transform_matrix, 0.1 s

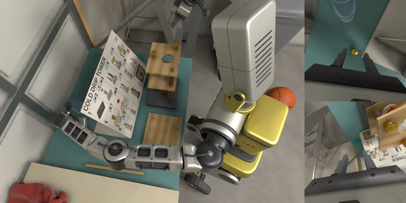R 426 -239 370, 40 7 -91, -18 98 0, 44. L 623 334 67, 14 -21 -97, -83 -56 0, 52. Base. Camera 112 405 971, 28 -36 -89, -85 -53 -5
right matrix: -0.897 -0.183 0.403 0.426 -0.169 0.983 0.071 -0.239 -0.409 -0.004 -0.913 0.370; gripper: 0.044
left matrix: 0.538 -0.831 0.140 0.623 -0.804 -0.556 -0.211 0.334 0.253 0.002 -0.967 0.067; gripper: 0.052
base: 0.000 0.000 0.000

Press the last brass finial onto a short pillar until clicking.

right matrix: -0.897 -0.183 0.402 0.427 -0.169 0.983 0.071 -0.239 -0.408 -0.004 -0.913 0.369
left matrix: 0.538 -0.831 0.142 0.623 -0.804 -0.556 -0.212 0.334 0.255 -0.001 -0.967 0.064
